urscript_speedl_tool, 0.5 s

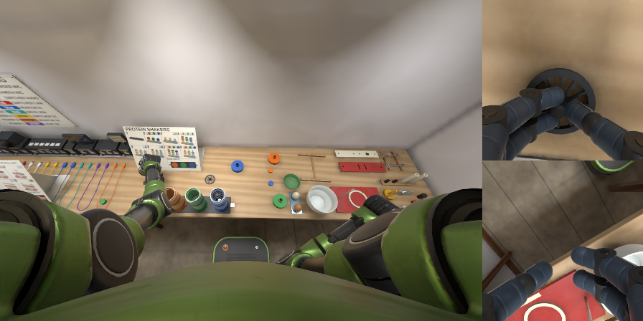R 519 758 94, 0 100 0, -88 -1 48, 16, tips 0 -17 145, 12 16 147, -12 16 147. L -534 945 414, 1 100 0, -100 1 -1, 2, tips 0 10 144, 12 -8 146, -12 -10 146. Base. Camera 968, 0 86 50, 100 0 0

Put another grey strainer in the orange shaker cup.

speedl(in_tool([0.000, 0.000, 0.000, 0.00, 0.00, 0.00]), a=5) # right
rq_move(222) # right
set_thumb([0.000, 0.000, 0.000]) # right
set_index([0.000, 0.000, 0.000]) # right
set_middle([0.000, 0.000, 0.000]) # right
speedl(in_tool([0.029, -0.029, -0.177, 0.00, -0.02, 0.02]), a=5) # left
rq_move(255) # left
set_thumb([0.000, 0.000, 0.000]) # left
set_index([0.000, 0.000, 0.000]) # left
set_middle([0.000, 0.000, 0.000]) # left
set_base([0.000, 0.000, 0.000])
